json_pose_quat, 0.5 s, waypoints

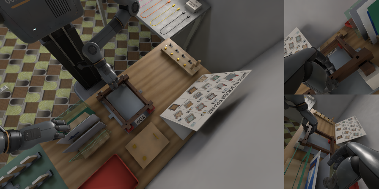R 455 -258 245, 0 1 -100, 34 94 1, 31, tips 17 23 123, 26 70 125, 6 70 124, -13 40 67. L 372 41 82, 19 1 -98, -98 1 -19, 12, tips 16 -32 124, 25 -61 125, 6 -61 125, -13 -42 57. Base. Camera 697 -61 805, -23 26 -94, 67 74 4
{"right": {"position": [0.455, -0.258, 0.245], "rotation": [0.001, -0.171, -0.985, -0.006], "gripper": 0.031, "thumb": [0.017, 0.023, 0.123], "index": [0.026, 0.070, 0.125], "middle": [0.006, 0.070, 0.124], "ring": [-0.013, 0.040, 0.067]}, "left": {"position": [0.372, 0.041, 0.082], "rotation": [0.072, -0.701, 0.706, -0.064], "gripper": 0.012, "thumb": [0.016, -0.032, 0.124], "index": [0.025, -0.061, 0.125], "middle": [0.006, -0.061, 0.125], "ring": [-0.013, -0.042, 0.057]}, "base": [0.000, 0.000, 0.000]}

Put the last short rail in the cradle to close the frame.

{"right": {"gripper": 0.030, "thumb": [0.017, 0.024, 0.124], "index": [0.026, 0.071, 0.125], "middle": [0.006, 0.071, 0.124], "ring": [-0.013, 0.040, 0.068]}, "left": {"position": [0.372, 0.040, 0.080], "rotation": [0.080, -0.700, 0.705, -0.075], "gripper": 0.000, "thumb": [0.020, -0.059, 0.113], "index": [0.024, -0.047, 0.120], "middle": [0.006, -0.048, 0.119], "ring": [-0.013, -0.041, 0.058]}}
